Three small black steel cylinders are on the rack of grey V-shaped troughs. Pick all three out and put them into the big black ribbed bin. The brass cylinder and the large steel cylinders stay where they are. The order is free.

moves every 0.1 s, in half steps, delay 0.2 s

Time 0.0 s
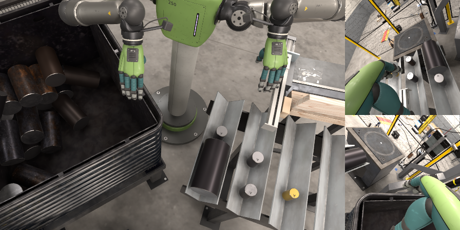C565 R481685368500600499498499400096t515488623i521606624m504606625r487607622l472604602e420677434 L586684378500600500501500600096t515512623i521394624m504394625r487393622l472396602e660664437

hold
L501500498
L504500495501498503500
L508502488500496506500
L513504479501492511500
L518506468502488513500e506522494
L521510458504486516500e507524492
L525514451505484518500
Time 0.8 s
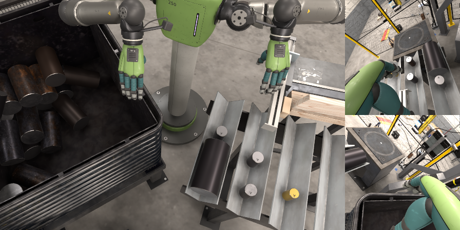C565 R481685368500600499498499400096t515488623i521606624m504606625r487607622l472604602e420677434 L587684375496600500498500600096t515512623i521394624m504394625r487393622l472396602e660668436

L529520446506482521500
L530528438506478521500
L530540430508476521500e501552469
L527552425510476522500e497560461
L522560421511478520500e493558456
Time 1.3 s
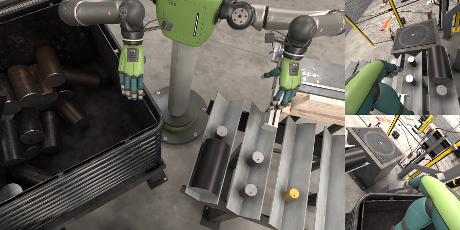C565 R481685368500600499498499400096t515488623i521606624m504606625r487607622l472604602e420677434 L594690359475597503480492598096t515512623i521394624m504394625r487393622l472396602e662681429

L516570421514478517500e486554452
L508580419515478513500
L499588416514478509500
L489592419514478502500e467544437
L482592423513480498500e463532436
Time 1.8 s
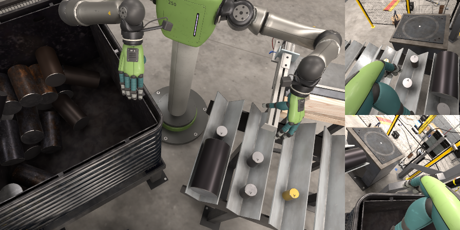C565 R481685368500600499498499400096t515488623i521606624m504606625r487607622l472604602e419677434 L598706340459591508465477591096t515512623i521394624m504394625r487393622l472396602e659692419

L476586428510484495500e459524437
L473586433509486490500e454520438
L472580435507486485500e450512438
L471570439504486480500e447504440
L473558444503488478500e446496444
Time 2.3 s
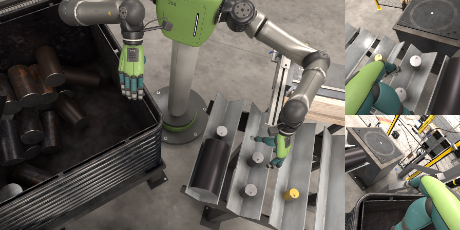C565 R481685368500600499498499400096t515488623i521606624m504606625r487607622l472604602e420677434 L593732318460591512449467579096t515512623i521394624m504394625r487393622l472396602e646702399

L479546447499490477500e448490451
L484534451495492475500e451486456
L489524455493492475500e453484462
L492514458493494477500e456482467
L497506461492494479500e462480474
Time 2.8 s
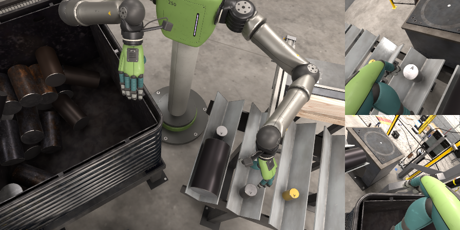C565 R481685368500600500498500400096t515488623i521606624m504606625r487607622l472604602e420677434 L588746303478597510436478573096t515512623i521394624m504394625r487393622l472396602e632699385

L500498466491496481500e467480477
L500494473491496482500e472484483
L500494479492496485500e477486487
L503494484495498490500e484490491
L501496490497500495500e491494495
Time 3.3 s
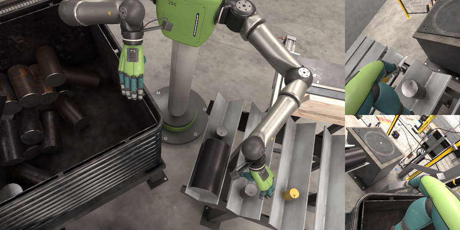C565 R481685368500600500498500400096t515488623i521606624m504606625r487607622l472604602e420677434 L588747295495600503430495571096t515512623i521394624m504394625r487393622l472396602e624695380

L501498496
hold
hold
R513506498500496500500t500504501i500496501m500496500r500496500l500497502
R528512496499490502500t500510501i500490501m500490500r500490500l500493504
R546520493497484503500t500510501i500488501m500488500r500488500l500491504
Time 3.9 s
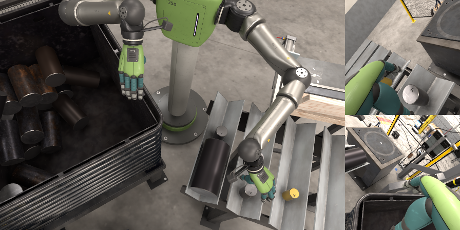C565 R481685368500600499498499400096t515488623i521606624m504606625r487607622l472604602e420678434 L589746292500600500429500571096t515512623i521394624m504394625r487393622l472396602e622694379

R559526491496480505500t500506500i500495500m500495500r500495500l500496502
R574534489496472505500t500505500i500497500m500495500r500495500l500498501
R586538487496468505500t500506501i500498500m500498500l500498501
R594542487496466505500t500502500i500499500r500498500l501501500
R598542486494466506500t500504500i500499500m500499500l501498501
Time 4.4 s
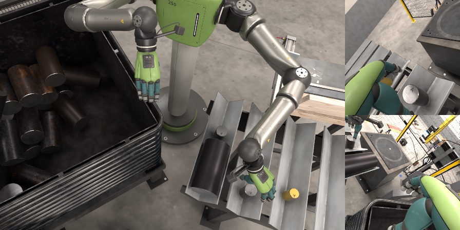C565 R494691366496600497515498401081t515499624i521594626m504595625r488595622l472597606e426680429 L589746292500600500429500571096t515512623i521394624m504394625r487393622l472396602e622694379

R598544486494466506500t500509500i500496500m500498500e554516468
R598544486494464505500t500499500i500499500m500499500e555514471
R598544486494464505500i500501500
R596544486494466505500
R596546488494466505500e558492480
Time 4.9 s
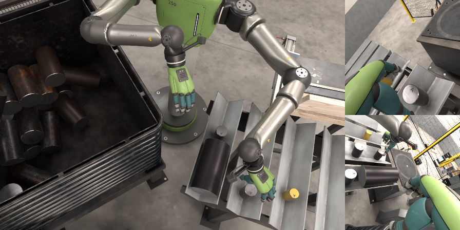C565 R521703361492599491546496411069t515507625i521590626m504592625r488593622l473594607e440685420 L589746292500600500429500571096t515512623i521394624m504394625r487393622l472396602e622694379

R594548487494464506500e556464488
R592552487494464506500e559458491
R588560487494466505500e561470492
R579568489494466505500e560502489
R570574490496466505500e559536487
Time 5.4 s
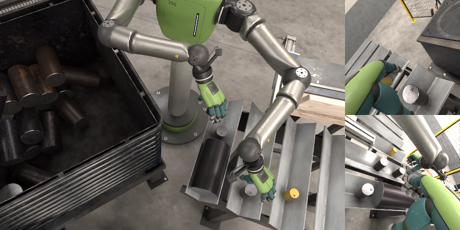C565 R549717357490598483575496434076t515502625i521592626m504592625r488593622l473594607e460680414 L589746292500600500429500571096t515512623i521394624m504394625r487393622l472396602e622694379

R559580491496466505500e550552488
R544580493494470505500e536556492
R528572498495474503500e523560494
R515560498497480503500
R507544498497486501500
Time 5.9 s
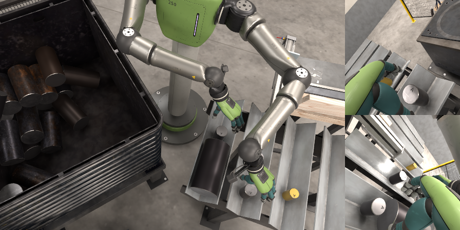C565 R565738354491597476591499460076t515502625i521592626m504592625r488593622l473594607e472693412 L589746292500600500429500571096t515512623i521394624m504394625r487393622l472396602e622694379

R502530501497490501500
R500516500
R500506500500498500500
hold
hold
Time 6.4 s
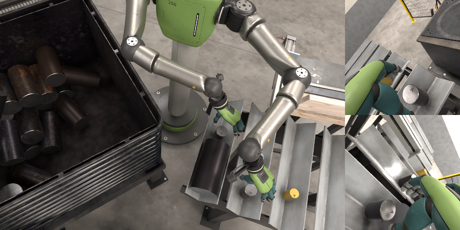C565 R567747354491596474595500469076t515502625i521592626m504592625r488593622l473594607e473698412 L589746292500600500429500571096t515512623i521394624m504394625r487393622l472396602e622694379

R496512501 L504514501t500498501i500502501m500503500r500503500l500502501
R491526501 L508530502t500492501i500508501m500508500r500508500l500506503
R489544501 L510546503t500489501i500511501m500512500r500512500l500508504
R493554502t500502500i500498500m500497500r500498500l500498501 L507556504i500513500m500512500r500512500
R497556503t500504500i500496500m500495500r500495500l500496502 L503560503t500490500i500511500m500512500r500512500l501505502
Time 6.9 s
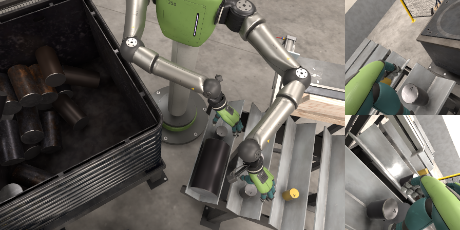C565 R566750354492596474595500470076t515502625i521592626m504592625r488593622l473594607e473700412 L590749292500600500429500571096t515509624i521398625m504397625r488397622l472398604e622695379

R499550502i500496500m500495500l500496501e502548507 L502556501t500496500i500501500m500501500r500506500l501506503
R500540500t500504500i500496500r500496500l500497501 L500542500t500485501i500505501m500503500r500504500l500507503
R500528500t500505500 L500528500t500496500i500503500m500503500r500502500l500505502
R500512500t500501500i500499500m500499500 L500514500t500493500m500503500
R500504500t500503500i500498500m500498500r500499500 Lt501485498i500508499m500506499
